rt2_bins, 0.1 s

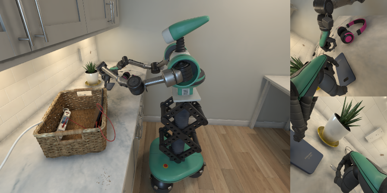R 599 -248 936, 15 -14 -98, 99 -6 16, 0, tips 18 37 107, 19 50 108, 6 45 63, -11 43 56, -22 42 51. L 595 -60 959, 14 -8 -99, 4 100 -7, 44, tips 15 -6 124, 15 -87 125, 6 -44 74, -10 -40 66, -21 -39 60. Base. Camera 211 1142 1494, 5 -88 -47, -100 -6 1

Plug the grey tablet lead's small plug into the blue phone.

0 128 130 125 129 127 128 255 128 128 128 128 128 128 128 128 128 128 128 128 128 128 128 128 127 123 128 128 127 137 128 128 128 128 128 128 128 128 128 128 128 128 128 128 128 128 128 128
